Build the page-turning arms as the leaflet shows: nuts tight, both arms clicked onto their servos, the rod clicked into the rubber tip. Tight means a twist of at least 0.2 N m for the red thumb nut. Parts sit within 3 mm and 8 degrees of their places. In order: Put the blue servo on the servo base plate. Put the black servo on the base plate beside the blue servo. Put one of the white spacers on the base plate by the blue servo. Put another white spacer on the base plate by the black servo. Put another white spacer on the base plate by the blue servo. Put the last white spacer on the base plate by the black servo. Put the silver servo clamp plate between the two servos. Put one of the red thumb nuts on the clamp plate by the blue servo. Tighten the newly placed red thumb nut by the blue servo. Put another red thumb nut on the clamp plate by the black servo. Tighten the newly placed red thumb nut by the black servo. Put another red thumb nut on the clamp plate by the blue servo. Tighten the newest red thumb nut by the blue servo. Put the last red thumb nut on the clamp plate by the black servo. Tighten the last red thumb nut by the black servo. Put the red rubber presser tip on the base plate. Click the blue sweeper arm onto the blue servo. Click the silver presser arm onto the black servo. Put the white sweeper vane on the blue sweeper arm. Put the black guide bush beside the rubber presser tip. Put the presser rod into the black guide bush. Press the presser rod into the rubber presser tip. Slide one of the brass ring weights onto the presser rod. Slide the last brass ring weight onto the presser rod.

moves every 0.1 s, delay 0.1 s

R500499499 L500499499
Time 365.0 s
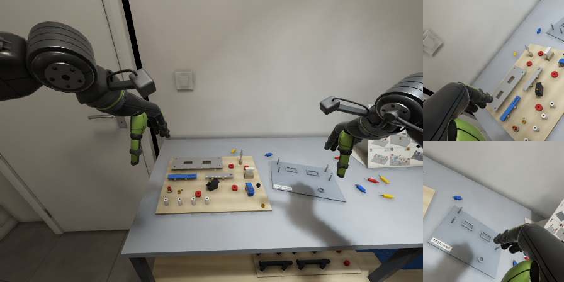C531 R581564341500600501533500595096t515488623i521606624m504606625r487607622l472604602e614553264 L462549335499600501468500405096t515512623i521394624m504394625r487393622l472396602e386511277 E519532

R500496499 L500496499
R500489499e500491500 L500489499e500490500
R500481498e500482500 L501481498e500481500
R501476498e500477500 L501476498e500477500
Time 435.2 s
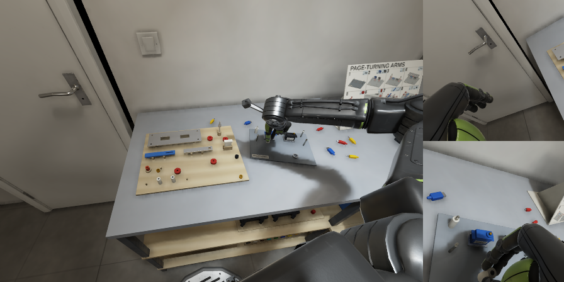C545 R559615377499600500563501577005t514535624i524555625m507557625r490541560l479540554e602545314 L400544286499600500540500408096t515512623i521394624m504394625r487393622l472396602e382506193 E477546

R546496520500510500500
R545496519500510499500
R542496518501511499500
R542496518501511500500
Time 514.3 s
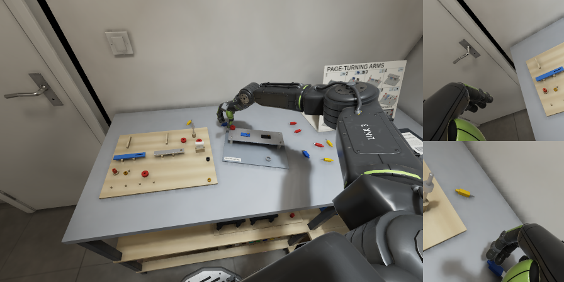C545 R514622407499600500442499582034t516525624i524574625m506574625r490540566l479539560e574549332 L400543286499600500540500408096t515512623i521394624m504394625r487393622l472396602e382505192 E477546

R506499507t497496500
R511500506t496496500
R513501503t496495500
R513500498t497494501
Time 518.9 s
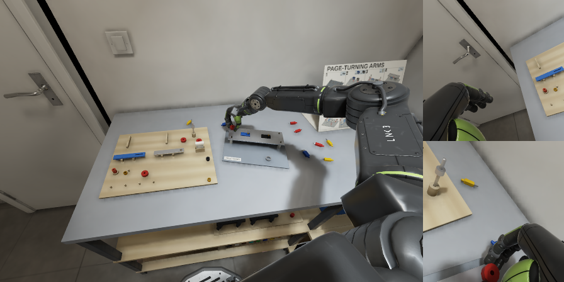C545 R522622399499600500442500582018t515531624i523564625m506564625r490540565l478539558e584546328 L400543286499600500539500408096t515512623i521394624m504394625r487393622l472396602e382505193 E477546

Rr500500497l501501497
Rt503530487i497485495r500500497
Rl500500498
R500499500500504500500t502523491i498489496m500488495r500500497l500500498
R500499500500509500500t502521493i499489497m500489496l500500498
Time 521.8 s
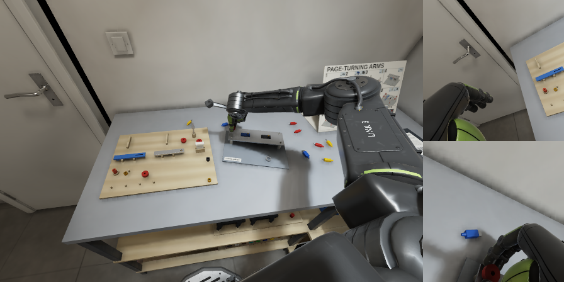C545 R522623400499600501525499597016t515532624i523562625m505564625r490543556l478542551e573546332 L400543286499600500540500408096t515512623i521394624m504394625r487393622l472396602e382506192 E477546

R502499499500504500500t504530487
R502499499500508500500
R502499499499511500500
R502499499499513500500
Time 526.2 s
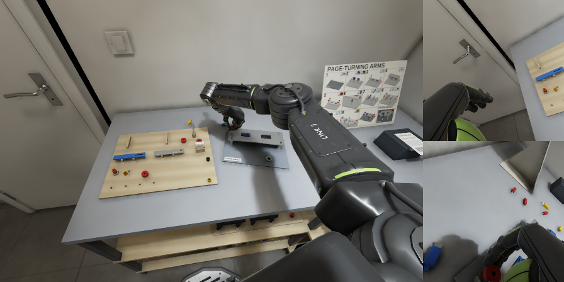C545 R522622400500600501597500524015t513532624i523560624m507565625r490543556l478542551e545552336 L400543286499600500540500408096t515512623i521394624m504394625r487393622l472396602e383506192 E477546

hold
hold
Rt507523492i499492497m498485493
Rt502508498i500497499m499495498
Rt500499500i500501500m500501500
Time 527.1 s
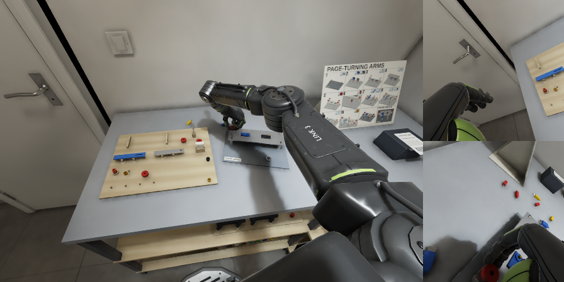C545 R522622400500600501599500516022t514529624i524564625m508568626r490543556l478542551e541554336 L400543286499600500539500408096t515512623i521394624m504394625r487393622l472396602e383506192 E477546

Rt501493500i499509500r500498506l501498506
Ri499502500m499499500r500499504l500500503
Ri500498501l500500503
R501499499500498501500r500500502l500500502
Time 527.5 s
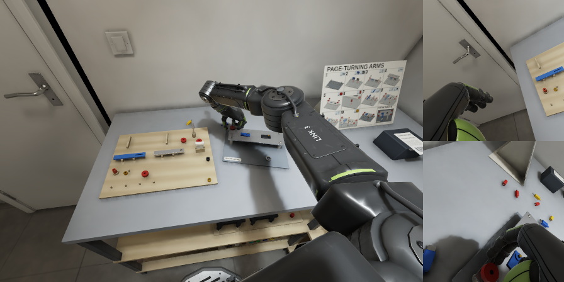C545 R522623400500600500599500516041t514519624i523576625m507575625r490541562l478540556e541554336 L400543286499600500539500408096t515512623i521394624m504394625r487393622l472396602e383505192 E477546

R501499499500488501500r500500502
R501498499500477500500r500500502
R502499499500466500500r500500502l501500501e535484500
R502499499500458500500
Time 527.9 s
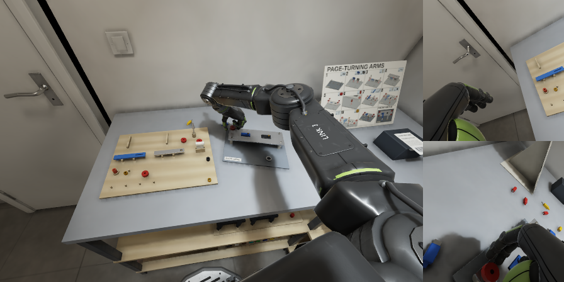C545 R522622400500600500594500534040t515519624i524574626m506574625r490541564l478540558e547552337 L400543286499600500539500408096t515512623i521394624m504394625r487393622l472396602e383505192 E477546

R502499498500454500500r500500502l500499501
R501499498500454501500l500499501
R501499499500454501500e541493489
R501499499500455501500
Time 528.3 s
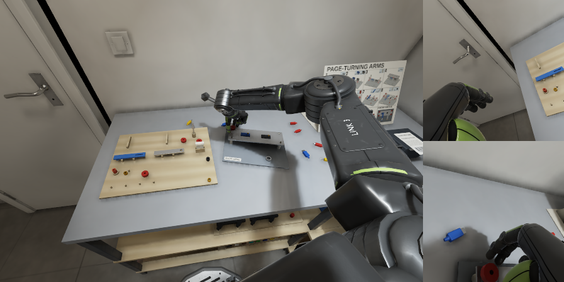C545 R522622399500600500553500585040t515519624i524574626m506574625r490541566l478539559e566547335 L400543286499600500539500408096t515512623i521394624m504394625r487393622l472396602e382505192 E477546

R501499499500462501500
R501498500501471500500
R501498500501484500500
R501499500500495501500
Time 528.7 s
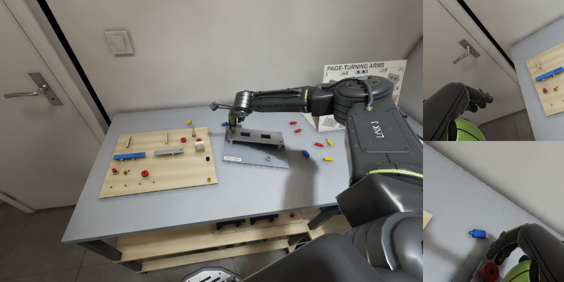C545 R522622399500600500498500600039t515519624i524574626m506574625r490541566l479539560e578545330 L400542286499600500539500408096t515512623i521394624m504394625r487393622l472396602e382505193 E477546

hold
hold
hold
hold
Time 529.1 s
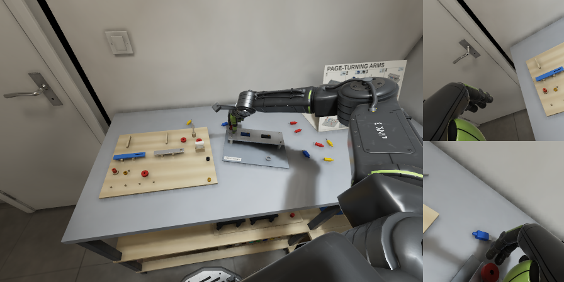C545 R522622399499600500494500600039t515519624i524574626m506574625r490541566l479539560e579545330 L400542286499600500540500408096t515512623i521394624m504394625r487393622l472396602e382505193 E477546

hold
R501499499
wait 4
R500499500499500499500t500504500i500494499m500495500e495495502
Re495495502
Ri500494500m500495500
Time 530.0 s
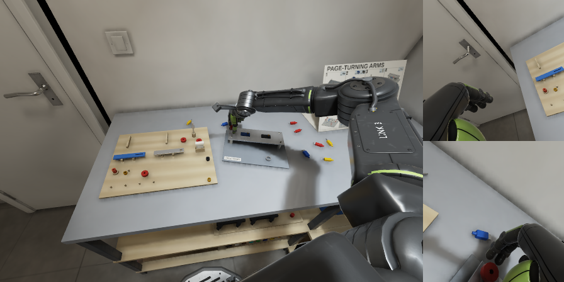C545 R522622399500600499494501600038t515520624i524573626m506573625r490541566l479539560e579545330 L400543286499600500539500408096t515512623i521394624m504394625r487393622l472396602e382505193 E477546

Rt500503500i500496500m500495500
Rt500503500i500496500m500495500
Rt500503500i500495500m500495500
Rt500503500i499500500m500495500
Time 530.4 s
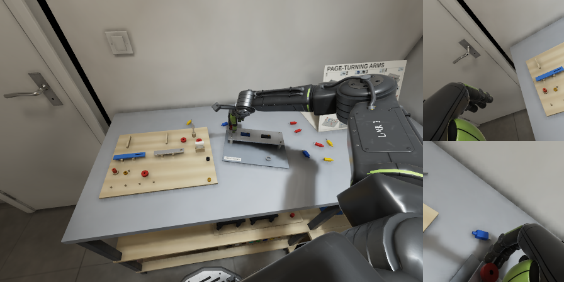C545 R522622400500600499494501600027t515524624i524566625m506566625r490541566l479539560e578544330 L400543286499600500539500408096t515512623i521394624m504394625r487393622l472396602e382505193 E477546

Rt500504500i500501500m500495500
Rm501500500
Rt500504501m500501500
Rt500504500
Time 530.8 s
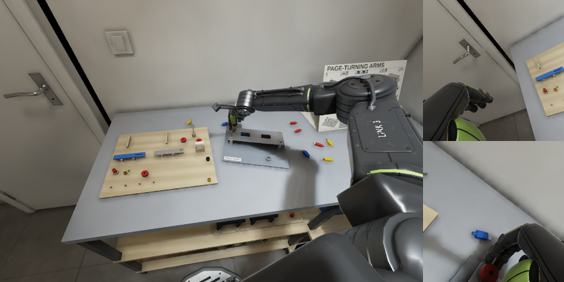C545 R522622400500600499494501600022t515528624i524566625m506563626r490541566l479539560e578544330 L400543286499600500540500408096t515512623i521394624m504394625r487393622l472396602e382505192 E477546

Rt500504500
R500499499t500506500
Rt500507498i499496499m500496498r500500499
Rt502518494i498490497m500490496r500500497l500501498
Rt503529488i498484495m499484493l501500497
Rt504531487i498484495m499484493r500500497l501501497
Rt504531486i498484495r500500497l501501497
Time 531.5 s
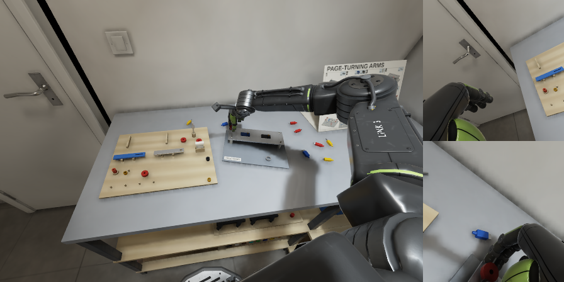C545 R522622399500600499494501600016t515532624i524565625m506563625r490541564l479539557e578544330 L400543286499600500539500408096t515512623i521394624m504394625r487393622l472396602e382505193 E477546

Rr500500497
R500499500501504500500r500500497l500500498
R500499500501509500500r500500497l500500498
R500498500500513500500t504527488i497487495m500486494l500500498
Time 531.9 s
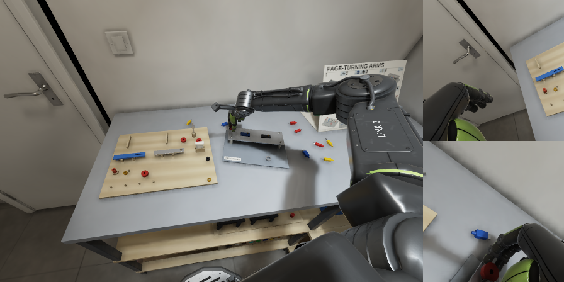C545 R522622400500600500498500600015t514533624i525564625m506563625r490541560l479540555e578544330 L400542286499600500539500408096t515512623i521394624m504394625r487393622l472396602e382505193 E477546

R500498500500515500500t506530486i497485495m500485493r500501497l500501498
R500499500500514500500l500501498
R500498499500511500500
R500498499500506500500t509531486i497487495r499501499l500501499
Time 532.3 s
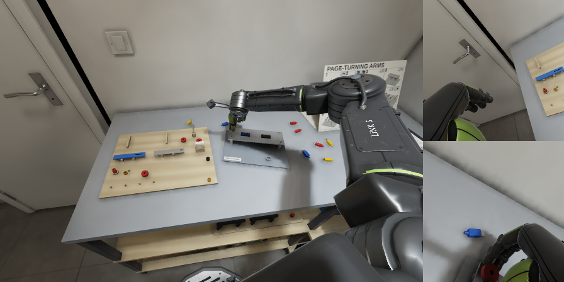C545 R522622400500600499518501598015t511533624i525563625m507563625r490541557l478541552e575545332 L400543286499600500539500408096t515512623i521394624m504394625r487393622l472396602e382505193 E477546

hold
Rt511531487m499484493
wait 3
Rt512531486r500501499
hold
hold
R500498499500505500500
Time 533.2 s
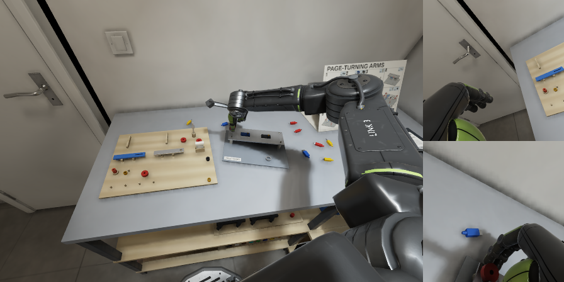C545 R522622399500600499521501598015t512533624i524563625m507563625r490543556l478542551e574545332 L400542286499600500539500408096t515512623i521394624m504394625r487393622l472396602e382505192 E477546

R500498499500509500500t513532486i497486495m498483492
R499498500500511500500
R499498499500513500500
R499498499501513500500
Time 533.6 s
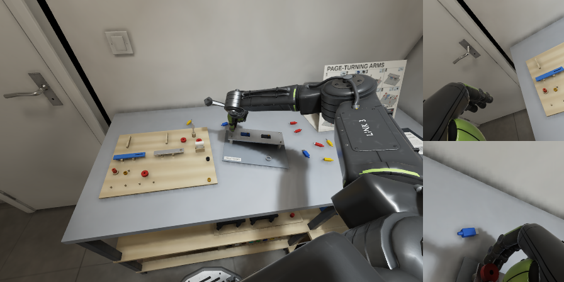C545 R522622400500600499533501594015t511533624i524563625m507563625r490543556l478542551e571545333 L400542286499600500539500408096t515512623i521394624m504394625r487393622l472396602e382505192 E477546

R499498499500510500500
R499498499500506500500t515532485
hold
hold
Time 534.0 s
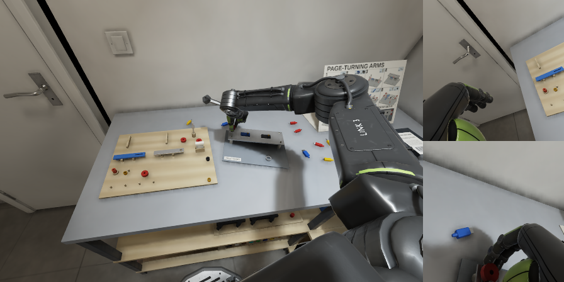C545 R522622399500600500544500590015t511533624i524563625m507563625r490543556l478542551e568546334 L400543286499600500540500408096t515512623i521394624m504394625r487393622l472396602e382505192 E477546

R500498500500509500500t516532485e489497503
R499498500500517500500
R499498500500513500500
Rt517532485
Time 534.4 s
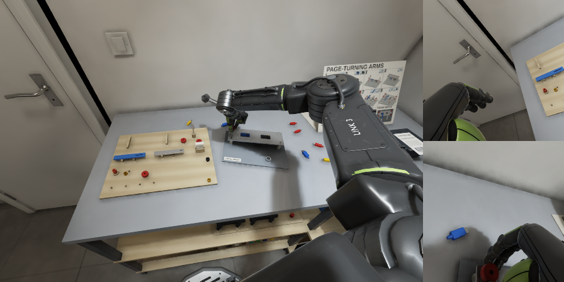C545 R522623400500600500556500583015t511533624i524563625m507563625r490543556l478542551e565546335 L400543286499600500540500408096t515512623i521394624m504394625r487393622l472396602e382505193 E477546

hold
hold
Rt510517495i498493498m499491497
Rt499500500i500499500m500499500
Rt500498500i500502500m500502500
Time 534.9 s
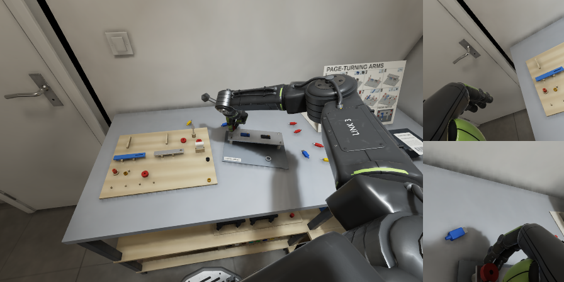C545 R522623400500600499557501582015t511532624i524563625m507563625r490543556l478542551e564546335 L400543286499600500539500408096t515512623i521394624m504394625r487393622l472396602e382506193 E477546

Rt501496500i500504500m500504500
Rt503489500i500511500m500510499r500499502l500499501
Rt505487500i500512500m500511499r500497503l501498505
Rt504491500i500506500m500506500r500498506l500499503
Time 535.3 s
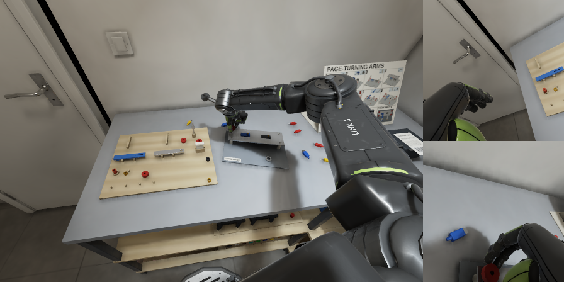C545 R521623400499600500558501582026t511527624i524568625m507568625r490543556l478542551e564546335 L400543286499600500540500408096t515512623i521394624m504394625r487393622l472396602e382506192 E477546

Rt503498500r500499504l501498505
R501491498l500499504
R499477498r500500502
R491473494500497500500r500500502
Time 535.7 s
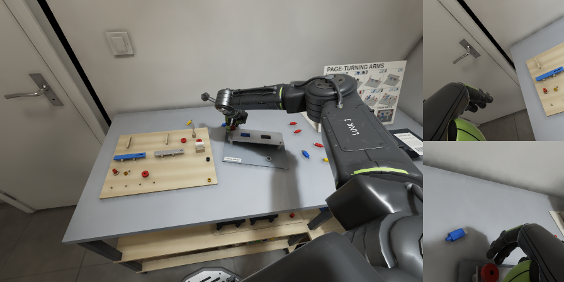C545 R522621399500600499558501582040t515519624i524574625m507575625r490540562l478539557e564546335 L400543286499600500539500408096t515512623i521394624m504394625r487393622l472396602e382506192 E477546

R480481486500492500500r500500502l501500501
R472491480500487500500t500502500m499498499r500500503l501500501
R467496477500485500500t501507499i499498500m499496499r500500501l501500499e493493501
R466498477500484500500t500502500i499500500m500499500r500500502l500500501
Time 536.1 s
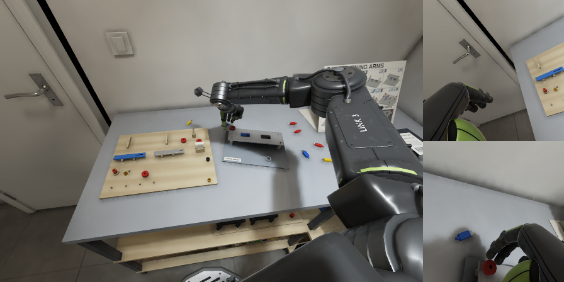C545 R514613395500600500548500587039t515520624i524574625m507574625r490540564l479539559e565542335 L400543286499600500539500408096t515512623i521394624m504394625r487393622l472396602e382506192 E477546

R466499477500484500500t500498501i500500501
R466500477500485500500
R464500475500485500500t500498500
R461499473499484500500e483496502
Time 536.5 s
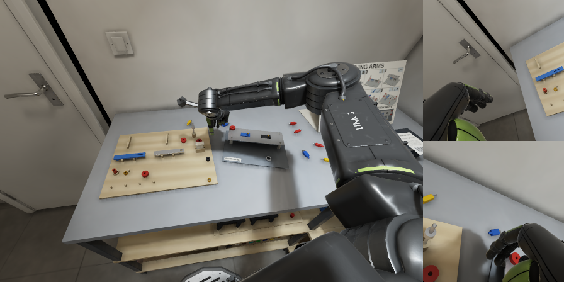C545 R499613385500600500527500596037t515521625i524574626m506573625r490540566l478539560e561540335 L400543286499600500539500408096t515512623i521394624m504394625r487393622l472396602e382505193 E477546

R458499471499484500500e479495502
R456499470500484501500e476499502
R455499469500484501500e472502502
R456499470500485500500e471502501
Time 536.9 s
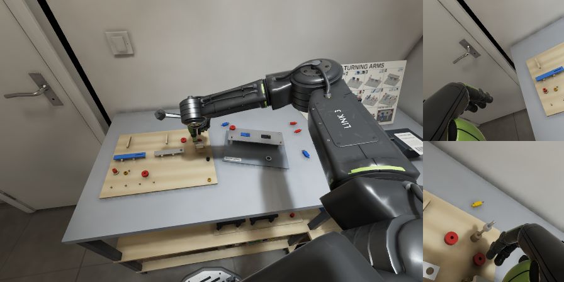C545 R480613372500600500503500600037t515521624i524574626m507573625r490540566l478539560e552539336 L400543286499600500539500408096t515512623i521394624m504394625r487393622l472396602e383505193 E477546

R457499471500485500500e470500499
R460500472500484501500e472500498
R463499474500484501500
R465498477500484501500
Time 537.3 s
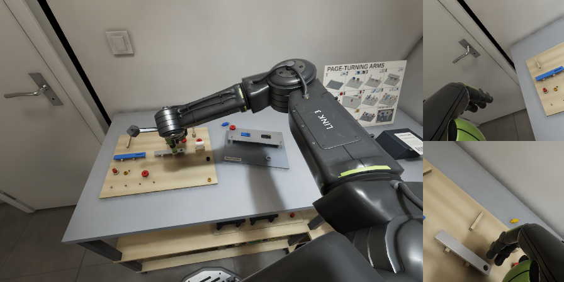C545 R461613360501600500479500598037t515521624i524573626m507573625r490540566l478539560e539539336 L400543286499600500539500408096t515512623i521394624m504394625r487393622l472396602e383505192 E477546

R468500478500484500500
R469500478500485500500
R466500476500485501500e477503495
R468504478500486501500e476503494
